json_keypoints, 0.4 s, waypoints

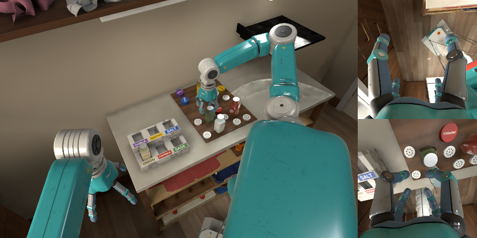R 333 -422 912, 0 0 -100, -97 22 0, 46, tips 0 -30 123, 30 0 123, 0 30 123, -30 0 123. L 444 126 1088, 0 0 -100, 0 -100 0, 126, tips 0 73 123, 73 0 123, 0 -73 123, -73 0 123. Base. Camera 153 285 1659, 28 -60 -75, -93 -36 -5
{"right": {"points": [332.5, -422.0, 1032.3, 364.7, -429.2, 912.3, 300.4, -414.4, 912.3], "thumb": [0.0, -29.8, 122.9], "index": [30.1, 0.0, 122.9], "middle": [0.0, 29.6, 122.6], "ring": [-29.5, 0.0, 122.7]}, "left": {"points": [444.9, 126.2, 1208.3, 444.5, 53.0, 1088.4, 444.4, 199.1, 1088.2], "thumb": [0.0, 72.7, 123.1], "index": [72.8, 0.0, 123.1], "middle": [0.0, -72.8, 123.1], "ring": [-72.8, 0.0, 123.1]}, "base": [0.0, 0.0, 0.000]}

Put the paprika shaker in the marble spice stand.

{"right": {"points": [261.4, -514.8, 1022.3, 293.5, -507.7, 902.3, 229.1, -520.6, 902.3], "thumb": [0.0, -29.2, 122.9], "index": [30.2, 0.0, 122.8], "middle": [0.0, 28.5, 122.5], "ring": [-29.7, 0.0, 122.6]}, "left": {"points": [444.8, 126.3, 1208.2, 444.5, 53.3, 1088.3, 444.6, 199.4, 1088.2]}, "base": [0.1, 0.0, 0.000]}
